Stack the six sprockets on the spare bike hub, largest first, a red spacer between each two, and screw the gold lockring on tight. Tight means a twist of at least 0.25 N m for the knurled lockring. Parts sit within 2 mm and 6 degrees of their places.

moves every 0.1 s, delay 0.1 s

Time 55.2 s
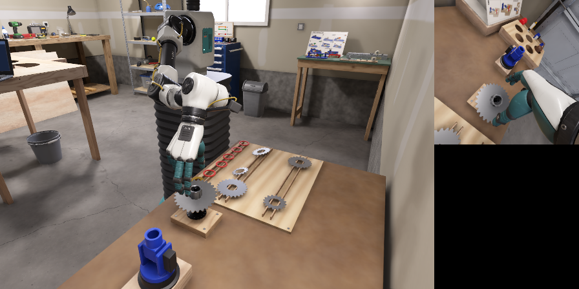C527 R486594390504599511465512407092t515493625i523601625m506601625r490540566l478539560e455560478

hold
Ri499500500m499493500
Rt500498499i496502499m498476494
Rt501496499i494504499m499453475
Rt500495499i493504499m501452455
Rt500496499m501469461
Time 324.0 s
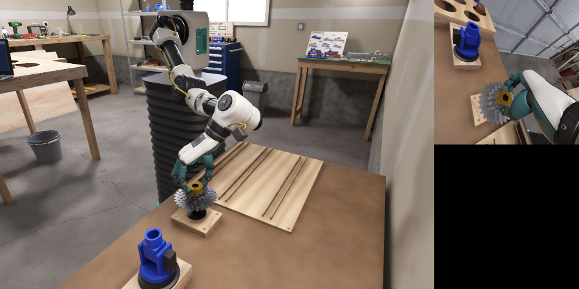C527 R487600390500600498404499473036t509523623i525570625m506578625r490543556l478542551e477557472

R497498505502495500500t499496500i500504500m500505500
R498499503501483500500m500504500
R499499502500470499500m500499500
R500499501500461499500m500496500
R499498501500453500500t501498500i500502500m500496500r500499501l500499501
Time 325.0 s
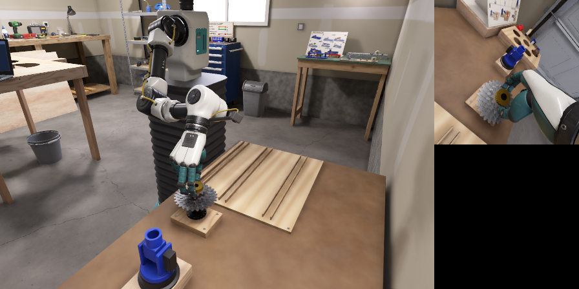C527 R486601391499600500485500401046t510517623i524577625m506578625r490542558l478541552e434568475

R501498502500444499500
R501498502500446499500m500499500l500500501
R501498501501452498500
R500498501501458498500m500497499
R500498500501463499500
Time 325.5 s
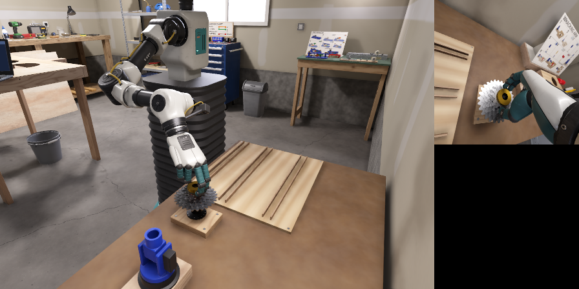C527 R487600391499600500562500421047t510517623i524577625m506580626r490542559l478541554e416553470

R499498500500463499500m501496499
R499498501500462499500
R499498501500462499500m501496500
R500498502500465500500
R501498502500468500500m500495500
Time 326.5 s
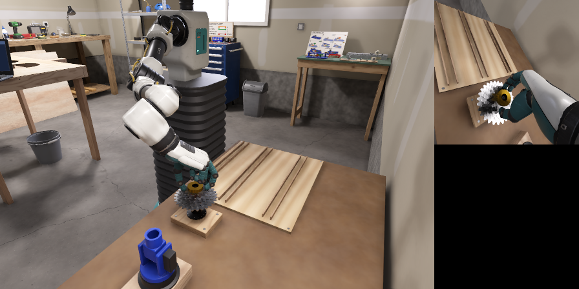C527 R487601391501600501598499519045t510517623i524577625m506577626r490542559l478541554e446547460

hold
R497497503t505502501i499498501r500498505l501499504
Rt505504501i499496501m500499500r500498507l501498506
R498498504500501500500t504504501i500495500m500499500l501499505
R498498503t501504501i500494500
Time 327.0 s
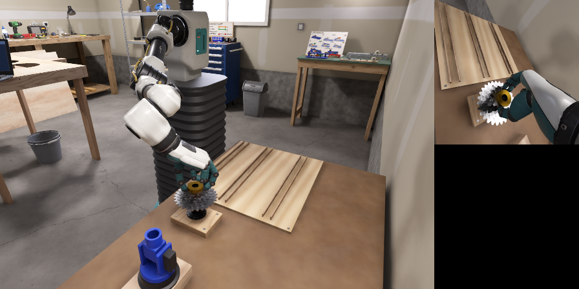C527 R487601391500600500598500522043t514518624i524576626m506577626r490540563l479539557e446547460

R498498503500502500500t501503499i500497499m500497499
R498498503500505500500t501513497i499492498m500492498r500501498l500500499
R498498502500514500500t502522494i498487497m500488496r500500497l500500497
R497498501500524500500t503526493i498486497m500486496l501500497
R497498502500531501500r500500497
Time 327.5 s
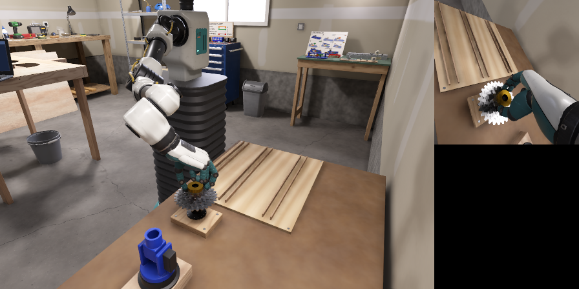C527 R487601391501600500599499514041t514520624i524574625m506578626r490541564l479539558e441549461

R498498502500536501500r500500497l501501498
R498498501500539500500l500500498
R498499499499541500500r500500497l500500498
R498499499499541500500l500500498
R498499498499536500500
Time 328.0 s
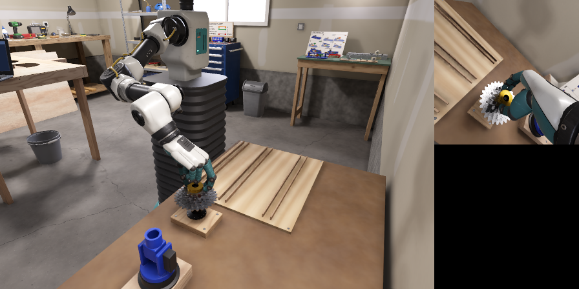C527 R487600392500600501588500453037t514524623i525573626m508579626r490540560l479539554e417548467

R497498498499527500500t503521494r500501497l500501498
R496498498499519501500
R496499499500516501500
R497499500500515501500i498490498r500501499l500501499
R497499500500515501500
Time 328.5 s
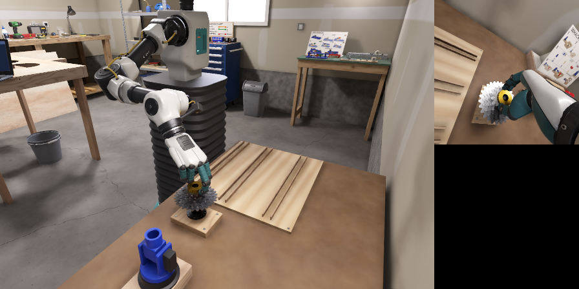C527 R487600392501600500566499425036t515524624i524571625m507579626r490541557l479540552e415550469

R497499500500515501500
R496499500500522501500r499501499
R496499500500533501500
R496499500500543501500
R496499501500547501500
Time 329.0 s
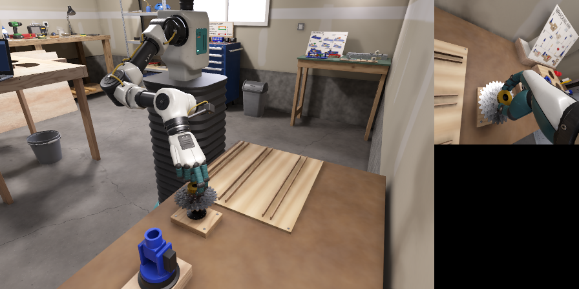C527 R487600391502600500539499408036t516524624i524571625m507579626r490542556l478541551e419557472

R496499501501548502500
R496499501501548502500
R496499502501547502500t499522494r500501500
R496499502501548501500
R496499503501548501500
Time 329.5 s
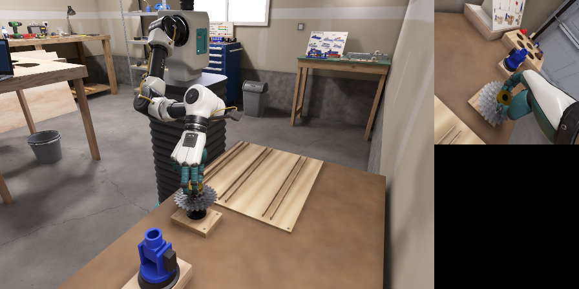C527 R487600391502600499465500406036t517524624i524571625m507579626r490542556l478541551e445571476

R496499503501548501500
R496499504501546502500t498523493i499492498
R496499504502545501500
R496498505501537501500
R497498506501522501500
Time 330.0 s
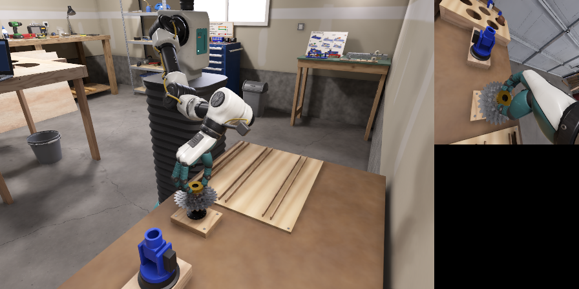C527 R487600390501600499411501455036t515522624i525569625m507578626r490543556l478541551e471563474

hold
hold
hold
R499497503500500500500
hold
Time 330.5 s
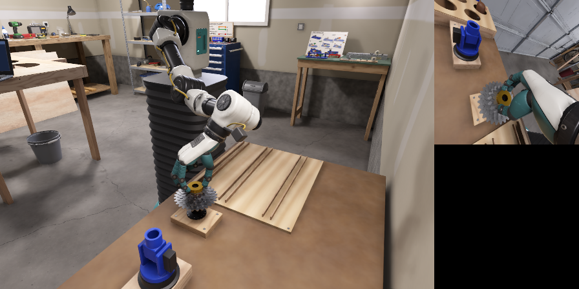C527 R487600390500600499404500473036t515522624i525569625m507578626r490543556l478541551e477558472

hold
hold
R499498502500500500500
hold
hold
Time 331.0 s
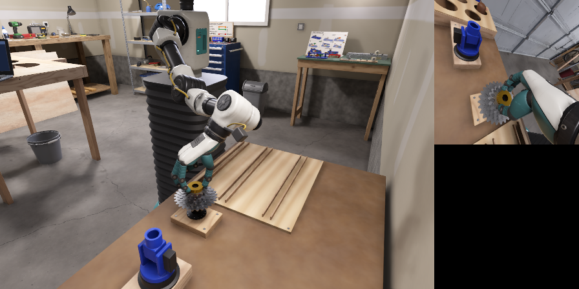C527 R487600390500600499404500472036t514523624i525570625m506578626r490543556l478541551e477557472

hold
R499498502
hold
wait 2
R498498504t500520495i498494499m500488497
R497498506501501500500t500509499i499498500m500495499
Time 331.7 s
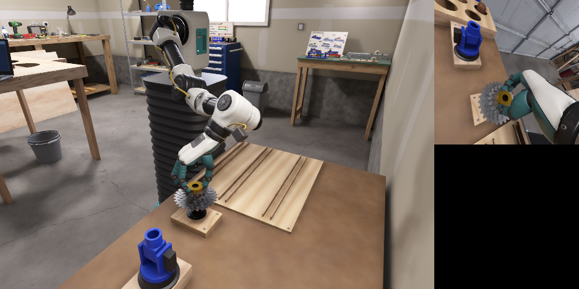C527 R487600390500600499404500472036t514523624i525570625m506578626r490543556l478541551e477557472

R496497506501500500500t500499500i500501500m500501500
R497497505501496500500t500497500i500503500m500503500
R497497504500483500500t499496500i500504500m500505500
R498498502500470499500m500502500
R499499502500459499500m500498500
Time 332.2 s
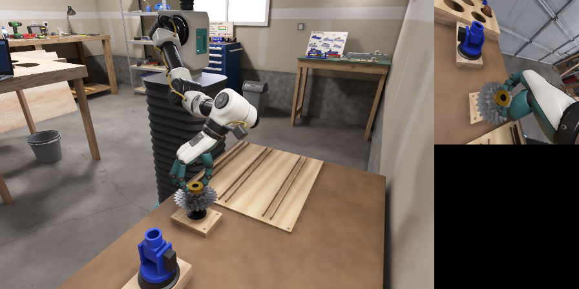C527 R486600391500600500411500455045t515518624i525574625m507582626r490543556l478541551e470564474

R500498501500452500500t499499500i500502500r500500501l500500501
R500498501499446500500t500499500i500502500m500497500r500498503
R500498501499443500500i499502500r500497504l501498505
R500498501500442499500r500497504l500499503
R500497502500443499500i499501500r500499506l500499502
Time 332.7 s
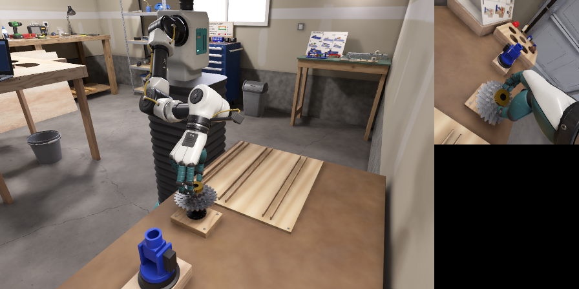C527 R486600391499600500469500405045t515517624i524576625m507578626r490540560l478540554e447571476

R500497502500444499500l501498503
R501497502500445499500m500499499l501498503
R501497501501447498500r500500502
R501497501501453498500r500500501l500500501
R500497501500459498500m500495499l500501501
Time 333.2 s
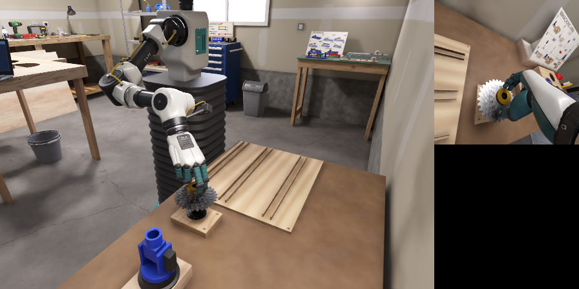C527 R486600391499600500557501418048t515517624i524578625m506581626r490540565l479538558e417555471

R500498501500462499500i500499500
R499497500500463499500m500494499
R499497500500462499500m500493499
R499497501500462499500
R501498502500465499500m500498500
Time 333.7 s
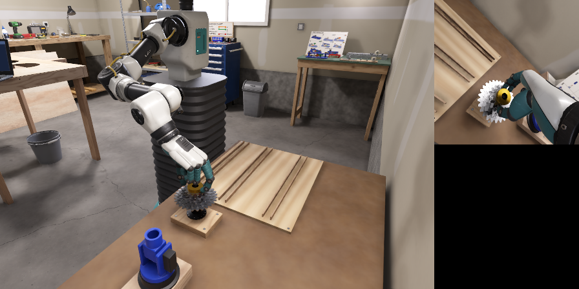C527 R486600391500600500595500467045t515517624i524577625m506576625r490540566l478539559e420548466

R501498502500468500500
R500498502500470500500m501500500
R500497502500472500500
R501498503500480500500m500501500
R501498504
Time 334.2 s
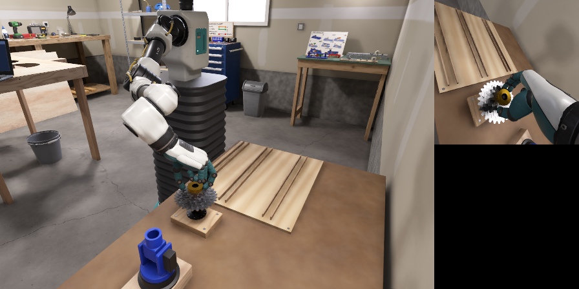C527 R487600391501600500598499520045t515517624i524577625m507576625r490540566l478539559e445547460

Rl501500501
R498497503m500501500
hold
hold
R501497502t500505500i500495500m500495500
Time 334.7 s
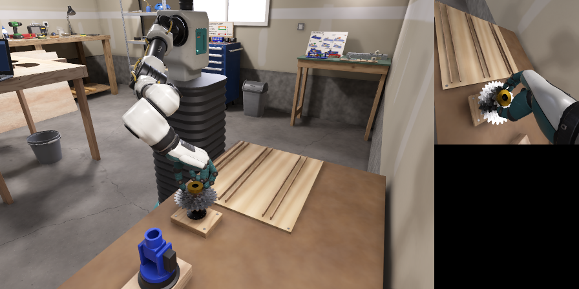C527 R486600391501600500598499522045t515517624i524577625m506577625r490540566l479539559e446547460

R502498502t500512500i500488500m500488500
R501498502500501500500t500512500i500488500m500488500
Rt500501500i500490500m500495500
R499498503500502500500t501516496i499494498m500495497r500501499l500500499
R498499503500504500500t503532489i498488495m499488494r500500497l500500497
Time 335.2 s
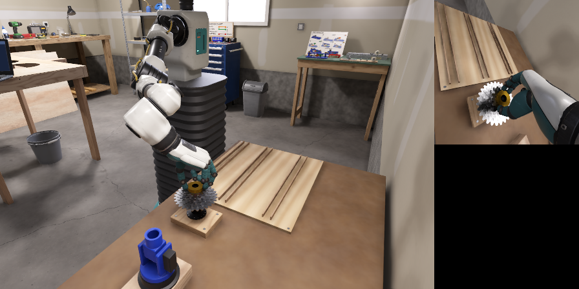C527 R487600391501600500598499521036t515519625i525569627m506570626r490540566l479539559e447547460

R498499502500511501500t505544482i497483493m499483492
R499498502500518500500t505541484i497481494r500500497
R500498502499522500500i496478493m500480492r500500497l501501497
R500498502499523500500m500479492
R500498502500523500500r500500497
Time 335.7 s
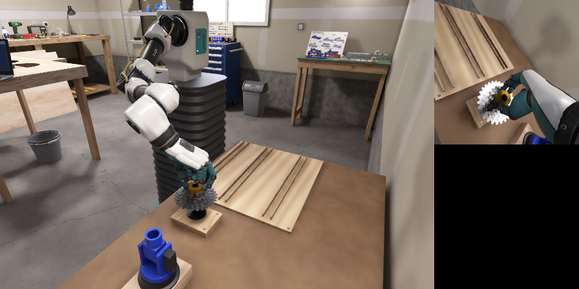C527 R487600391500600500600500497033t514523624i524570625m506571625r490540561l479540555e435550463

R500498502500523499500t506540483r500501497l500500498
R500498502500523499500
R500498502500523499500t507540483r500501498l500500498
R500498502500523500500
R500498502500523500500
